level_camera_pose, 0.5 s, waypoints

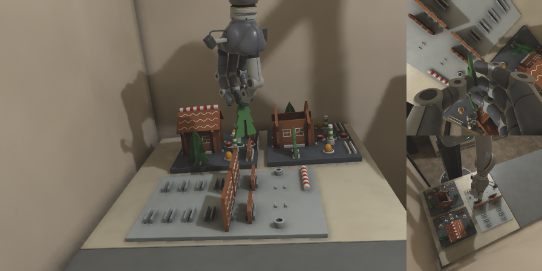R 65 213 939, -11 99 10, -49 -14 86, 2, tips 0 -12 176, 30 7 177, 0 14 179, -30 6 176. Base. Camera 446, -4 30 95, 99 13 0
R516553485489599510451486586002t500500500i500500500m500500500r500500500 B500500500

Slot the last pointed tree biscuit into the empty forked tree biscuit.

R547553510501599514507486599000t500506498m500492497r500500501
